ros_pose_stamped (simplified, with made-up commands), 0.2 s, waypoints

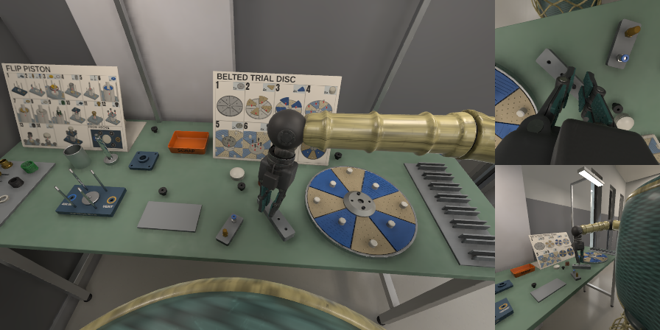R 480 65 69, -22 5 -98, 26 97 -1, 19. Base. Head 17 47. Camera 127 23 601, 66 20 -73, 29 -96 0
pose: {position: {x: 0.4802, y: 0.0647, z: 0.0688}, orientation: {x: -0.130, y: -0.985, z: -0.011, w: 0.111}}
gripper: {position: 0.0186}
base: {forward: 0.0000, left: 0.0000, turn_left: 0.000}
head: {pan: 0.291, tilt: 0.815}

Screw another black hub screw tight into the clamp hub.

pose: {position: {x: 0.4802, y: 0.0632, z: 0.0596}, orientation: {x: -0.130, y: -0.985, z: -0.012, w: 0.111}}
head: {pan: 0.289, tilt: 0.815}
